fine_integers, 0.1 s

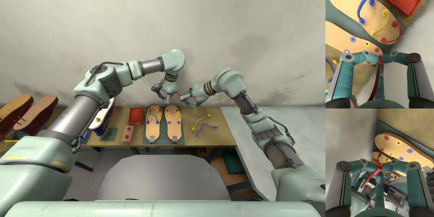R 531 -122 157, 32 53 -79, -94 24 -22, 13, tips 0 -16 131, 11 7 132, -12 7 131. L 553 -14 141, 3 17 -99, 42 89 17, 8, tips 0 13 132, 10 -4 131, -10 -6 131. Base. Head 0 49. Camera 105 -3 581, 66 0 -75, 0 -100 0
53098,-12156,15652,-16000,19171,2818,1277,0,-1583,13110,1123,667,13183,-1250,687,13113,55342,-1442,14062,-6798,-30507,-2686,765,0,1267,13174,1024,-448,13108,-1015,-570,13067,0,0,0,8,8492

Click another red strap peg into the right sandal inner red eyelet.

54263,-13103,11506,-15741,18374,4130,0,0,-1183,13012,990,301,13032,-1269,404,13062,56072,-3747,9597,-6141,-31052,-82,0,0,-162,12030,-923,585,11408,855,430,11476,-15,-8,-1,16,8488
